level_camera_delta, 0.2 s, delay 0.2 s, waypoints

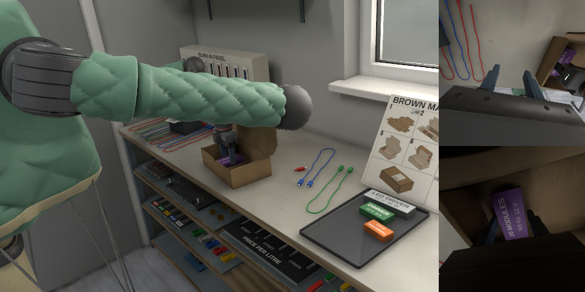R -56 672 1378, 0 100 -1, 44 -1 -90, 62. L -146 547 1540, 0 100 0, 44 0 -90, 50. Base. Camera 699, -6 41 91, 99 13 0

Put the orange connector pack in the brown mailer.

R502501499502501499500 L500500500501500499500 B500500500
